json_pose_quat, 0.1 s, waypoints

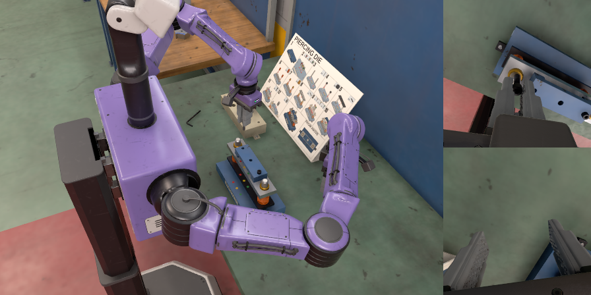R 541 -140 153, 0 0 -100, -81 -59 0, 72. L 379 130 225, 0 0 -100, 33 -94 0, 12. Base. Camera -37 -735 1077, 26 65 -71, 93 -37 -1
{"right": {"position": [0.541, -0.140, 0.153], "rotation": [0.001, -0.891, 0.453, 0.001], "gripper": 0.072}, "left": {"position": [0.379, 0.130, 0.225], "rotation": [0.001, -0.986, -0.168, -0.002], "gripper": 0.012}, "base": [0.000, 0.000, 0.000]}

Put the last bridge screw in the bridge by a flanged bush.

{"right": {"position": [0.540, -0.140, 0.153]}, "left": {"position": [0.368, 0.102, 0.230], "rotation": [0.002, -0.948, -0.320, -0.002], "gripper": 0.000}, "base": [0.000, 0.000, 0.001]}
